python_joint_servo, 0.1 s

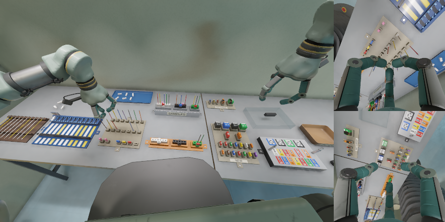R joints 138 70 -119 106 -117 128 10, 395 -426 289, 0 0 -100, -93 36 0, 58, tips 0 -37 146, 32 19 147, -32 18 147. L joints 93 48 -85 107 -126 118 78, 475 242 169, 0 -1 -100, 53 85 -1, 14, tips 0 15 133, 13 -7 133, -13 -7 133. Torso joints 316. Base. Camera 103 -8 569, 67 -6 -74, -9 -100 0
right.servo_j([2.403, 1.226, -2.072, 1.850, -2.036, 2.227, 0.169])
right.gripper.move(0.058)
right.move_thumb(0.000, -0.037, 0.146)
right.move_index(0.032, 0.019, 0.147)
right.move_middle(-0.032, 0.018, 0.147)
left.servo_j([1.615, 0.836, -1.479, 1.872, -2.196, 2.062, 1.360])
left.gripper.move(0.014)
left.move_thumb(0.000, 0.015, 0.133)
left.move_index(0.013, -0.007, 0.133)
left.move_middle(-0.013, -0.007, 0.133)
torso.move(0.316)
base.move(0.000, 0.000, 0.000)

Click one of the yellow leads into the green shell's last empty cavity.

right.move_middle(-0.031, 0.018, 0.146)
left.servo_j([1.540, 0.869, -1.494, 1.855, -2.229, 1.987, 1.345])
left.move_index(0.013, -0.008, 0.132)
